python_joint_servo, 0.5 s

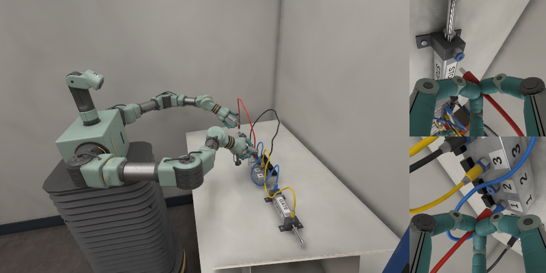R joints 90 20 -96 89 -162 70 121, 716 -28 118, 80 17 -58, -42 84 -34, 2, tips 0 -10 133, 5 3 128, -9 8 134. L joints 83 51 -84 83 -114 41 65, 723 274 120, 73 -36 -58, 62 71 34, 2, tips 0 11 134, 4 -3 129, -9 -7 134. Torso joints 286. Base. Camera 419 -860 718, 7 87 -49, 99 -13 -9
right.servo_j([1.571, 0.353, -1.676, 1.548, -2.820, 1.221, 2.105])
right.gripper.move(0.002)
right.move_thumb(0.000, -0.010, 0.133)
right.move_index(0.005, 0.003, 0.128)
right.move_middle(-0.009, 0.008, 0.134)
left.servo_j([1.442, 0.884, -1.458, 1.450, -1.987, 0.720, 1.135])
left.gripper.move(0.002)
left.move_thumb(0.000, 0.011, 0.134)
left.move_index(0.004, -0.003, 0.129)
left.move_middle(-0.009, -0.007, 0.134)
torso.move(0.286)
base.move(0.000, 0.000, 0.000)

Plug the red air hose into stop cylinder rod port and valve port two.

right.servo_j([1.542, 0.341, -1.658, 1.457, -2.795, 1.146, 2.070])
right.gripper.move(0.000)
right.move_thumb(0.000, -0.002, 0.128)
right.move_index(0.001, 0.001, 0.127)
right.move_middle(0.001, -0.001, 0.126)
left.servo_j([1.423, 0.843, -1.449, 1.375, -1.953, 0.694, 1.087])
left.gripper.move(0.000)
left.move_thumb(0.000, 0.002, 0.128)
left.move_index(0.000, 0.000, 0.127)
left.move_middle(0.002, 0.002, 0.125)
